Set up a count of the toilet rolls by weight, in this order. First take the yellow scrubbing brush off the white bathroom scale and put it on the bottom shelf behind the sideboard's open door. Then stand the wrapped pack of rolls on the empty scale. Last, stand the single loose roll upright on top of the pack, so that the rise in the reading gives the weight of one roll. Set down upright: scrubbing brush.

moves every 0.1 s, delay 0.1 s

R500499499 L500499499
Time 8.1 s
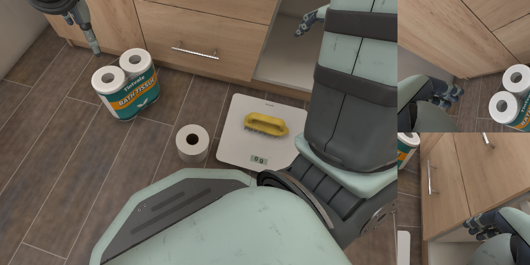C565 R564589344500600501453499588081t513490603i518589604m503590605r489590602e534506298 L449574335500600499548499412081t513510603i518411604m503411605r489410602e442506248

R502504500501502502500t500503501i500497501m500496500r500496500 L494494499500500498500
R505512502503505505500t500507501i500493501m500493500r500493500 L485486499500500495500
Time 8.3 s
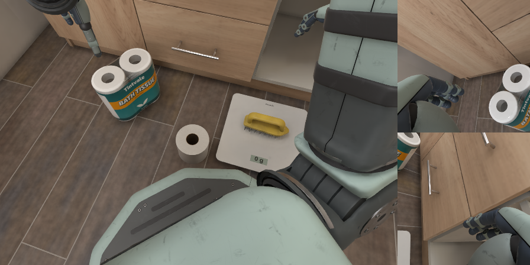C565 R564589344499600501453498589081t513490603i518589604m503589605r489589602e535506298 L449574335501600499548499412081t513510603i518411604m503411605r489410602e442506248

R508522503504509507500t500510501i500490501m500490500r500490500 L475479498500501491500
R511530504506511509500t500511500i500489500m500489500r500489500 L468474497500501489500
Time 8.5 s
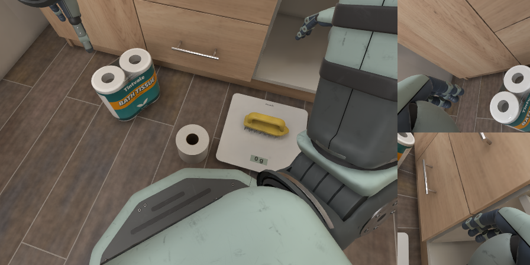C565 R566594345494600504459494591074t513496605i518582606m503583605r490583602e540507301 L444570335507600499547496412081t513510603i518411604m503411605r489410602e437506245

R512536504507513511500t500511500i500490500m500489500r500489500 L468477497501501490500
R512540503507514511500t500506500i500498500m500498500r500495500 L474484497501501493500
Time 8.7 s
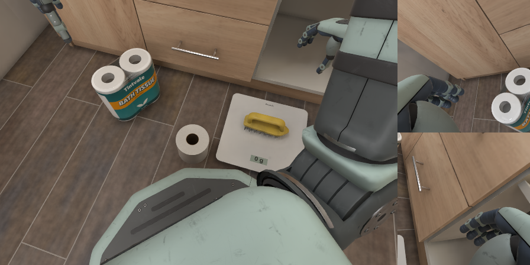C565 R568601346486599510468486594061t513503604i518575605m503576605r490576602e551509305 L437565334514599500546493412081t513510603i518411604m503411605r489410602e431506242

R510543502507514510500t501519499i500490500m500494500r500496500 L483491497501501496500
R507546501507515509500t500502500i500498500m500498500e558536520
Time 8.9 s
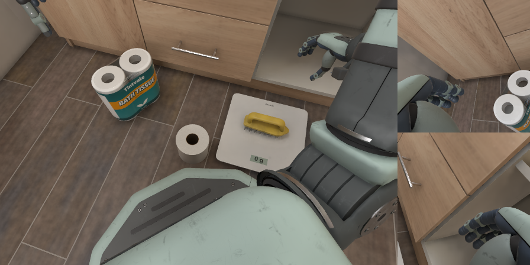C565 R570610347480597517480479596054t513508605i518574606m503575605r490574602e562515310 L433563334518598500545492411081t513510603i518411604m503411605r489410602e427506241

R503550499506516508500t500508500i500496500m500496500e557544519
R498553495503516507500t499493500i500502500m500499500
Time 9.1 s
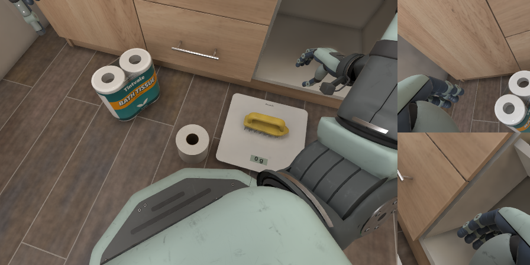C565 R571621348476594523492474596047t513512605i518570606m503572605r490572602e575524314 L433562334518598500545492411081t513510603i518411604m503411605r489410602e427506240

R491553491499516505500
R485552488494515504500t500495500
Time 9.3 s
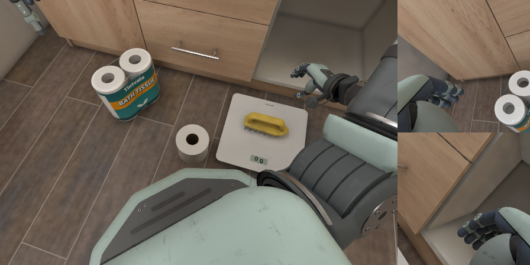C565 R569633346475593526505474597049t512509605i518571606m503572605r490572602e585535316 L433562333518598500545492411081t513510603i518411604m503411605r489410602e427506240

R483550487493512503500
R485548486494510502500
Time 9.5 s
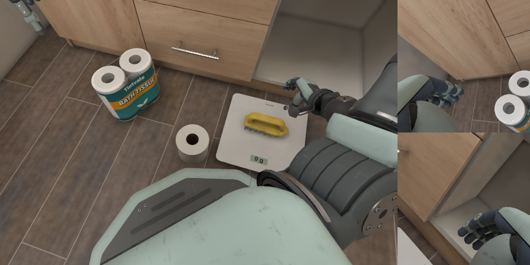C565 R565644343475594523515480597051t512507605i518571606m503572605r490572602e591545317 L433563333518598500545492411081t513510603i518411604m503411605r489410602e427506240

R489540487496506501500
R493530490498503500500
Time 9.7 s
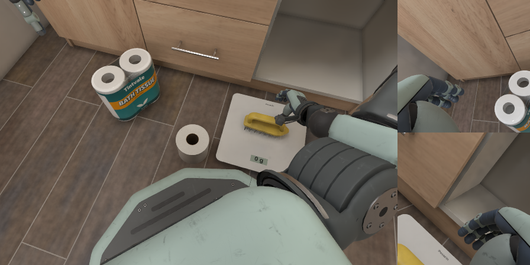C565 R563653341475594521520483597052t513507605i518571606m503572605r490572602e598556314 L433563334518598500545492411081t513510603i518411604m503411605r489410602e427506240

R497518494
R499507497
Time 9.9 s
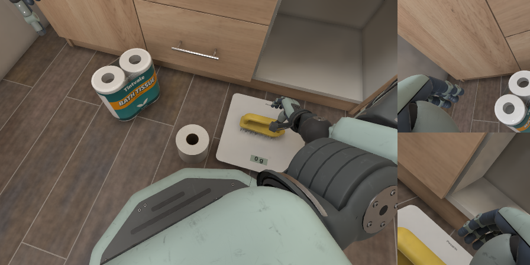C565 R562657339476595521521484596052t513507605i518571606m503572605r490572602e602562311 L433562334518598500545492411081t513510603i518411604m503411605r489410602e427506240

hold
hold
